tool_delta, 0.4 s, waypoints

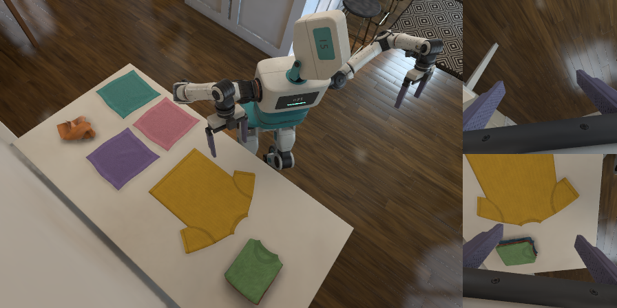R 74 949 545, 15 96 -25, 86 0 51, 128. L 918 968 849, 16 95 -27, 86 0 51, 128. Base. Camera 2128, 8 88 47, 100 -9 0

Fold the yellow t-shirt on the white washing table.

R499500501500500500500 L499500501500500500500 B595500500
